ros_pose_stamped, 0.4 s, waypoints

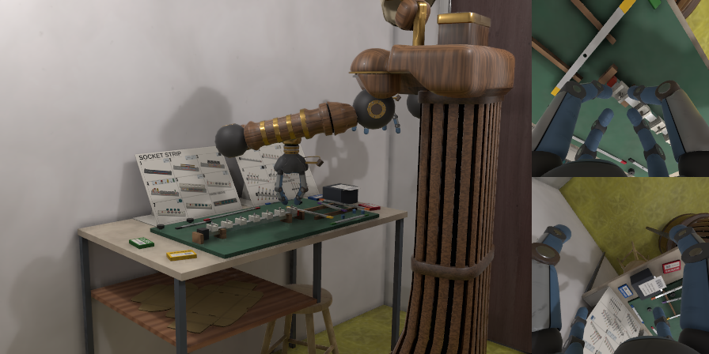R 450 -678 318, 0 0 -100, 0 100 0, 195, tips 0 -110 179, 109 0 179, 0 109 179, -109 0 179. L 504 15 98, 0 0 -100, -97 25 0, 41, tips 0 30 179, 31 0 178, 0 -31 178, -30 0 179. Base. Camera -612 1918 573, 53 -83 -17, -84 -54 0
right_pose: {position: {x: 0.4504, y: -0.6777, z: 0.3178}, orientation: {x: 0.000, y: -1.000, z: -0.001, w: 0.001}}
right_gripper: {position: 0.1954}
right_thumb: {thumb_x: 0.0000, thumb_y: -0.1096, thumb_z: 0.1789}
right_index: {index_x: 0.1094, index_y: 0.0000, index_z: 0.1790}
right_middle: {middle_x: 0.0000, middle_y: 0.1094, middle_z: 0.1790}
right_ring: {ring_x: -0.1094, ring_y: 0.0000, ring_z: 0.1790}
left_pose: {position: {x: 0.5035, y: 0.0149, z: 0.0983}, orientation: {x: -0.613, y: 0.790, z: 0.001, w: 0.002}}
left_gripper: {position: 0.0414}
left_thumb: {thumb_x: 0.0000, thumb_y: 0.0300, thumb_z: 0.1786}
left_index: {index_x: 0.0312, index_y: -0.0002, index_z: 0.1784}
left_middle: {middle_x: 0.0001, middle_y: -0.0309, middle_z: 0.1785}
left_ring: {ring_x: -0.0301, ring_y: 0.0003, ring_z: 0.1787}
base: {forward: 0.0000, left: 0.0000, turn_left: 0.000}

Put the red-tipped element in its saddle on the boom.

right_pose: {position: {x: 0.4506, y: -0.6777, z: 0.3180}, orientation: {x: 0.000, y: -1.000, z: -0.001, w: 0.000}}
left_pose: {position: {x: 0.5786, y: 0.0276, z: 0.1383}, orientation: {x: -0.714, y: 0.700, z: 0.001, w: 0.002}}
left_gripper: {position: 0.0293}
left_thumb: {thumb_x: 0.0000, thumb_y: 0.0247, thumb_z: 0.1784}
left_index: {index_x: 0.0241, index_y: -0.0002, index_z: 0.1774}
left_middle: {middle_x: 0.0001, middle_y: -0.0239, middle_z: 0.1775}
left_ring: {ring_x: -0.0235, ring_y: 0.0003, ring_z: 0.1777}
base: {forward: 0.0000, left: -0.0002, turn_left: 0.000}
